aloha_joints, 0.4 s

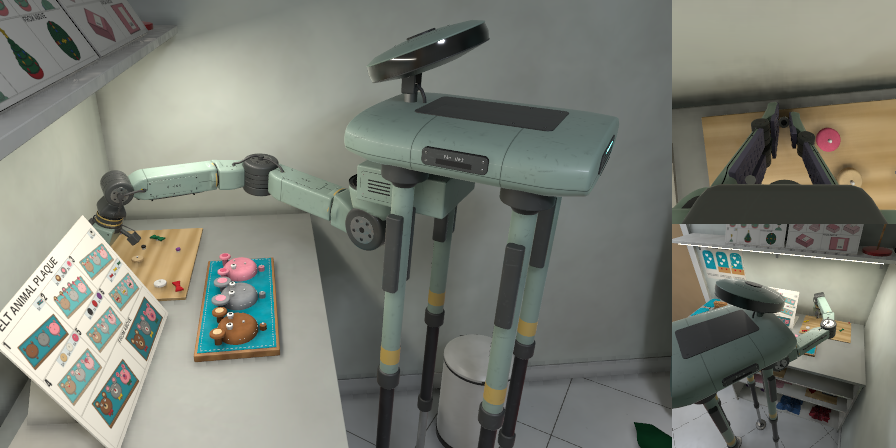R joints 8 98 -91 69 -93 73 -150, 866 333 35, 31 20 -93, 53 -85 0, 13. Torso joints 601. Base. Camera -307 1060 752, 47 -77 -43, -85 -52 1
[0.138, 1.702, -1.586, 1.202, -1.630, 1.268, -2.612, 0.11, 0.601, 0.000, 0.000, 0.000]

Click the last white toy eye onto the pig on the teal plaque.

[0.137, 1.712, -1.580, 1.199, -1.623, 1.277, -2.615, 0.06, 0.601, 0.000, 0.000, 0.000]
